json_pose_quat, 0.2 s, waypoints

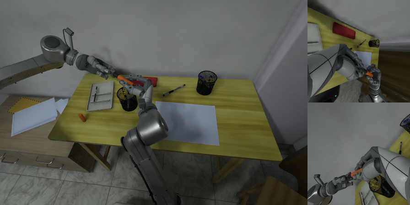R 608 -7 229, 45 89 2, 89 -44 -7, 9, tips 15 31 137, 22 55 133, 8 57 131, -12 46 60. L 640 70 233, -47 -88 -5, -60 27 76, 11, tips 16 -35 134, 26 -60 136, 7 -64 135, -11 -44 71. Base. Camera 199 -199 627, 61 14 -78, 16 -99 -6
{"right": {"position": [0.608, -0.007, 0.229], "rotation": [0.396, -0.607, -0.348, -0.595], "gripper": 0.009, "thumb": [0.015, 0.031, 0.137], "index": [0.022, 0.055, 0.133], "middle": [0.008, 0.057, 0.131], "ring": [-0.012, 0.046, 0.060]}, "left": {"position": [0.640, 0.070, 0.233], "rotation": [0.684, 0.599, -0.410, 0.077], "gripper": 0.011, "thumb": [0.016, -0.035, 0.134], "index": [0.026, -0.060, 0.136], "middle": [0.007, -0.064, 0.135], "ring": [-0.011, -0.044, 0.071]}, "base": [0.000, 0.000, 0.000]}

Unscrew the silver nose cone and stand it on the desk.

{"right": {"rotation": [0.396, -0.607, -0.347, -0.595], "gripper": 0.000, "thumb": [0.020, 0.058, 0.130], "index": [0.022, 0.043, 0.127], "middle": [0.006, 0.047, 0.125]}, "left": {"rotation": [0.684, 0.599, -0.410, 0.076], "gripper": 0.000, "thumb": [0.018, -0.053, 0.128], "index": [0.024, -0.054, 0.132], "middle": [0.007, -0.056, 0.131], "ring": [-0.011, -0.044, 0.068]}}
